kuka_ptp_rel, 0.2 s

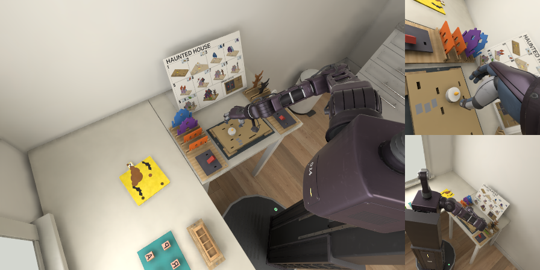R joints -30 62 -9 122 8 -52 57, 329 -335 93, 0 -12 -99, 99 -13 1, 48, tips 13 9 105, 20 70 106, 5 70 105, -9 34 55, -18 32 50. Torso joints 787. Base. Camera 353 242 921, 10 -50 -86, -97 -25 3

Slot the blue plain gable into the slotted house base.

PTP_REL {A1 0.25, A2 -0.01, A3 -0.31, A4 -0.26, A5 -0.09, A6 0.15, A7 0.08}
SET_torso({t1 18.9})
